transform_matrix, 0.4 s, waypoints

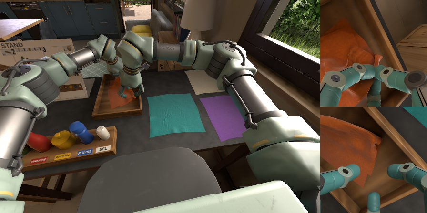R 548 57 99, 27 23 -93, -93 -18 -32, 41, tips 0 -29 147, 25 14 146, -25 14 146. L 763 119 71, 53 -2 -85, 85 2 53, 0, tips 0 8 146, 6 -1 145, -9 -5 146. Base. Head -10 48. Camera 105 -13 471, 65 -12 -75, -17 -98 0
right matrix: 0.238 -0.932 0.275 0.548 -0.958 -0.178 0.227 0.057 -0.163 -0.317 -0.934 0.099; gripper: 0.041; thumb: 0.000 -0.029 0.147; index: 0.025 0.014 0.146; middle: -0.025 0.014 0.146
left matrix: -0.005 0.850 0.527 0.763 1.000 0.016 -0.017 0.119 -0.023 0.527 -0.850 0.071; gripper: 0.000; thumb: 0.000 0.008 0.146; index: 0.006 -0.001 0.145; middle: -0.009 -0.005 0.146
base: 0.000 0.000 0.000
head: -0.175 0.839

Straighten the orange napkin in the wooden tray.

right matrix: 0.238 -0.932 0.275 0.548 -0.958 -0.177 0.227 0.057 -0.163 -0.317 -0.934 0.099; index: 0.025 0.015 0.146
left matrix: 0.009 0.875 0.485 0.747 0.997 0.026 -0.067 0.139 -0.071 0.484 -0.872 0.129; thumb: 0.000 0.001 0.142; index: -0.003 0.002 0.140; middle: 0.002 0.001 0.140
head: -0.176 0.839
